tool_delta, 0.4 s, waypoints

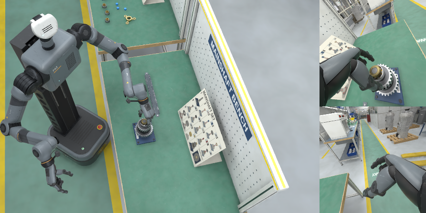R -384 1605 421, 66 74 -10, -24 8 -97, 48, tips 17 2 124, 28 90 125, 6 44 75, -13 40 66. L 9 1742 860, -11 99 -10, -65 0 76, 50, tips 17 -2 123, 28 -93 125, 6 -44 71, -13 -40 63. Base. Camera 1922, 5 87 48, 100 -6 0

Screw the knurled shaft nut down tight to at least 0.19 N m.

R500501500500500500501t500500500i500500500m500500500r500500500 L500500500500500500512t500509501i500494501m500500503r500500503 B500500500
